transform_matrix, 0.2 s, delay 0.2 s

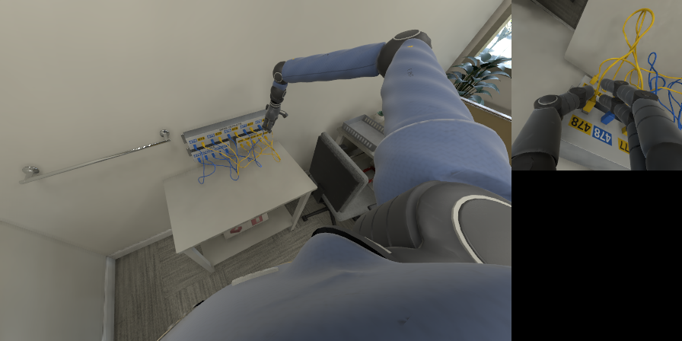R 882 -526 239, 21 0 -98, -49 86 -10, 9, tips 0 -16 176, 15 16 178, -15 15 178. Base. Head -27 51. Camera 125 -44 915, 56 -28 -78, -45 -89 0
matrix: -0.846 -0.491 0.208 0.882 -0.502 0.865 0.001 -0.526 -0.181 -0.104 -0.978 0.239; gripper: 0.009; thumb: 0.000 -0.016 0.176; index: 0.015 0.016 0.178; middle: -0.015 0.015 0.178
base: 0.000 0.000 0.000
head: -0.470 0.889

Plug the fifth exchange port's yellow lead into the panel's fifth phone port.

matrix: -0.846 -0.491 0.208 0.885 -0.502 0.865 0.001 -0.523 -0.180 -0.104 -0.978 0.242; gripper: 0.000; thumb: 0.000 -0.016 0.177; index: 0.015 0.007 0.178; middle: -0.015 0.007 0.178
